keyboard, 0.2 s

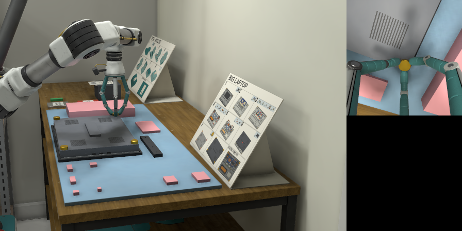R -216 495 1827, 0 100 0, -14 0 99, 19, tips 0 -15 199, 14 9 200, -14 8 199. Base. Camera 553, 0 27 96, 100 -1 0

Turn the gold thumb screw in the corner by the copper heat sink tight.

> r1 s1 q9 z3 thumb 0 -2 1 index 1 1 0 middle -2 1 0
